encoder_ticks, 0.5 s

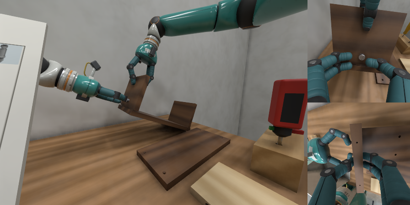R joints 124 81 -89 93 127 -77 126, 533 -222 226, 0 39 -92, -1 -92 -39, 9, tips 0 -13 145, 12 13 146, -12 13 147. L joints 130 36 -119 85 -131 -27 -32, 541 -171 166, 2 -93 -38, -100 -5 5, 26, tips 0 22 130, 12 -21 131, -12 -21 131. Torso joints 400. Base. Camera 175 -52 207, 82 -56 -14, -56 -83 0
3461,2975,1036,3101,3488,1171,3478,9,0,-13,145,12,13,146,-12,13,147,3530,2461,693,3017,555,1744,1683,26,0,22,130,12,-21,131,-12,-21,131,400,0,0,2048

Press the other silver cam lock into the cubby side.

3462,2976,1037,3101,3490,1170,3480,0,0,20,124,12,-15,131,-12,-17,130,3518,2453,716,3009,575,1808,1661,27,0,23,130,12,-22,131,-12,-21,131,400,0,0,2048
